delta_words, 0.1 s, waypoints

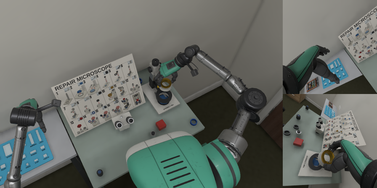R 141 1042 741, -1 100 1, -97 -1 -23, 50, tips 15 14 124, 24 79 125, 6 78 125, -10 42 56, -22 41 51. L -380 888 458, 0 100 0, 48 0 -88, 96, tips 15 12 123, 21 -106 124, 4 -106 125, -13 -107 122, -28 -104 102. Base. Camera 1229, 2 84 54, 100 -2 0

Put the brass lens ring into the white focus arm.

R right 4 away 2 tipaway 0 close 14t503530493i498484497m500485496r500499501l500500500 L left 1 away 1 B500500500
